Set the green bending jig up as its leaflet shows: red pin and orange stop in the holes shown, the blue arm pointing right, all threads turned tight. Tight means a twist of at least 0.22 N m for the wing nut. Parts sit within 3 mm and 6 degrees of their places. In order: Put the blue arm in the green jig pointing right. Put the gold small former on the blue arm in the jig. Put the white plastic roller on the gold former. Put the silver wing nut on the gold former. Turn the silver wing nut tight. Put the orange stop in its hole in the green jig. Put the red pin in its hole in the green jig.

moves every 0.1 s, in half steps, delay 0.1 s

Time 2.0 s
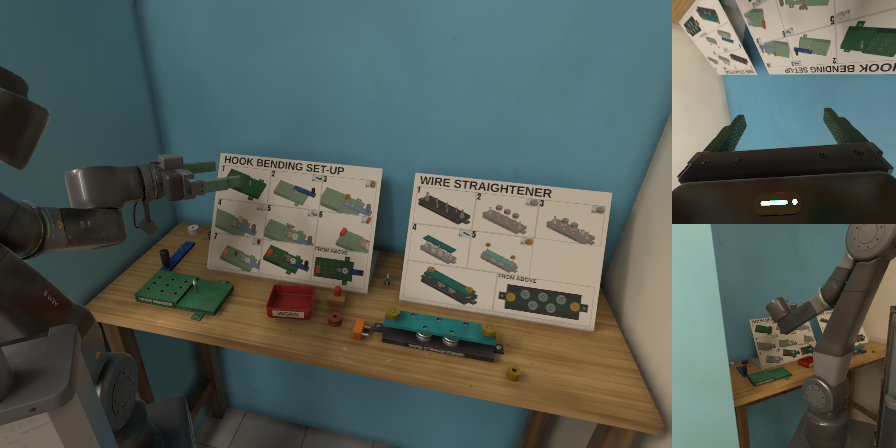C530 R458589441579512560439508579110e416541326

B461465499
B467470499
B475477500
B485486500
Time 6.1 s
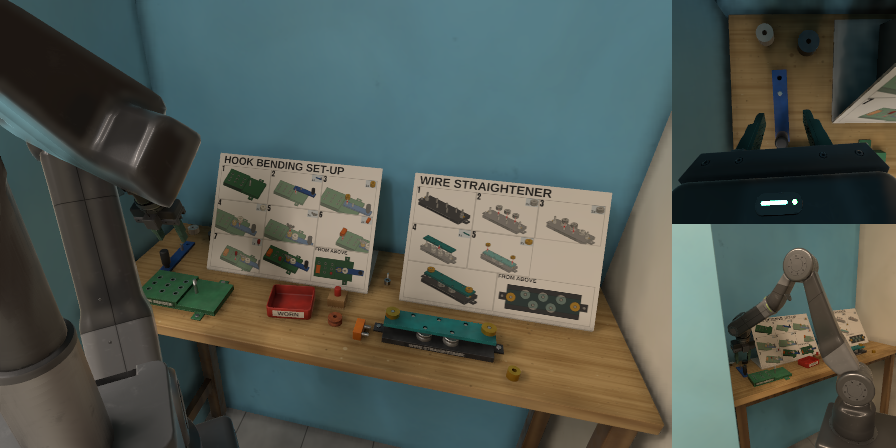C530 R400654483506594534599500483052e415548389

hold
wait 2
R500498498
R500496498
R500496496
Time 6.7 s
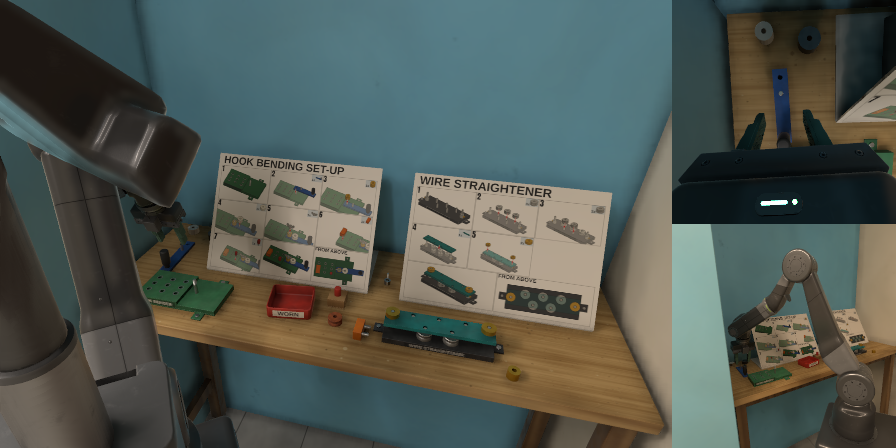C530 R400654483506594534598500483052e415548389

hold
hold
hold
R501516506
R499532512500502500500
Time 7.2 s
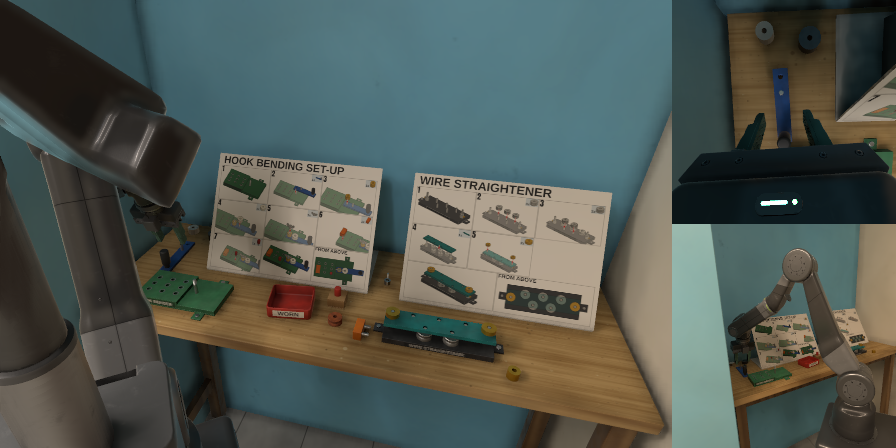C530 R400654483506594534599500483052e415548390

R499540514
R501540514
R503536512
R503528510
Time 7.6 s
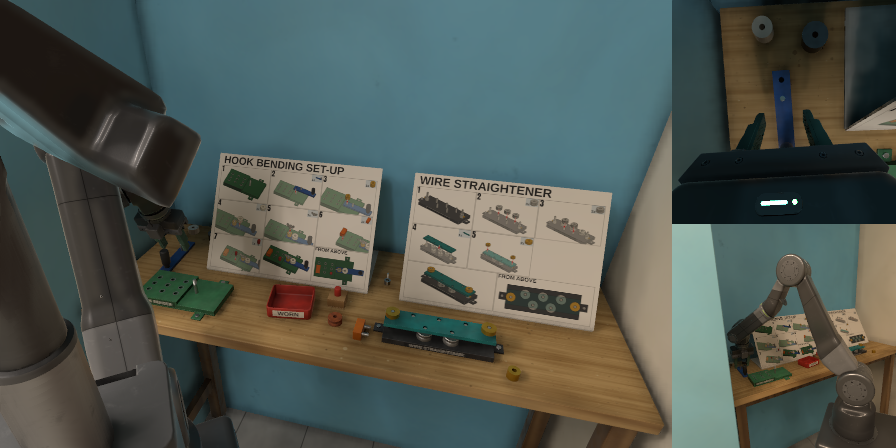C530 R400663487506594533598500482052e412552397

R503522506
R500516504500502502500
hold
R502500498500500500500
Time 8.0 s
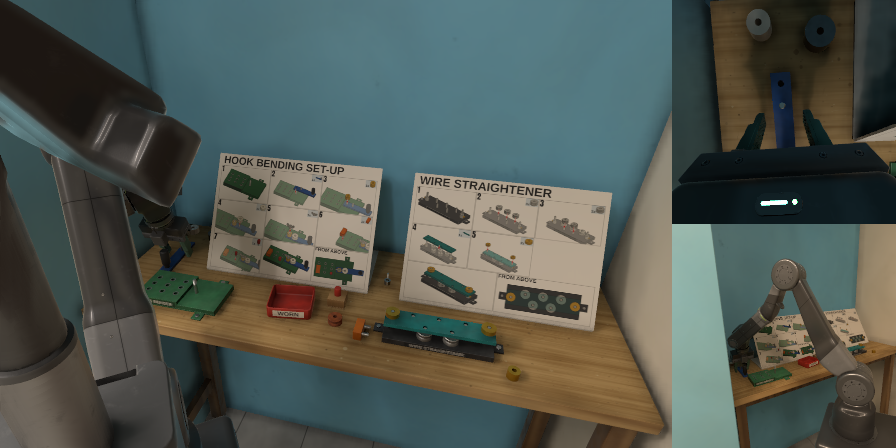C530 R400668488506594533598500481052e411554399

R502498498500500500460
R500498498500500500460
R500500498500500500460
hold
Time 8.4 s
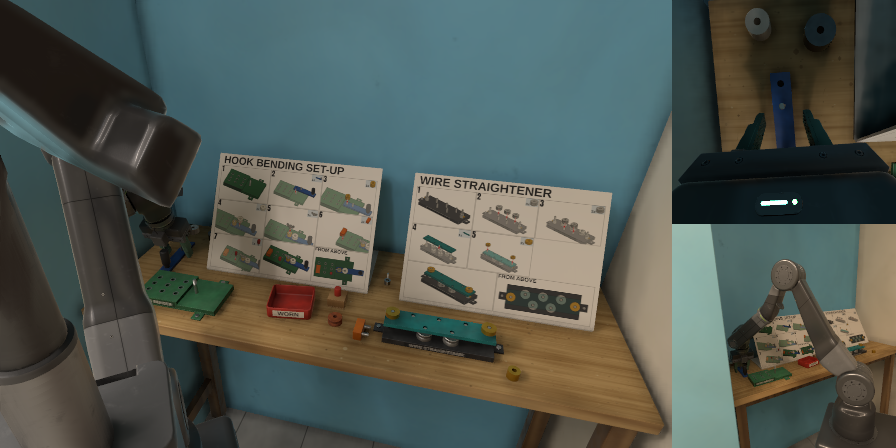C530 R400668488506594533598500481035e411554399

R502498498500500500465
hold
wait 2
R502476498
R503450494500498500500
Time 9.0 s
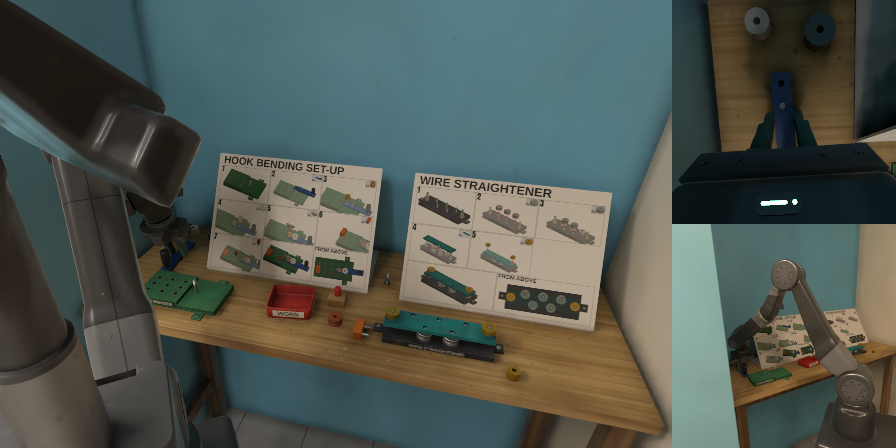C530 R401667488506594533598500481027e412553398

R514426481498486500500
R527416465496472498500
R538426452494460499500
R543446444492450497500
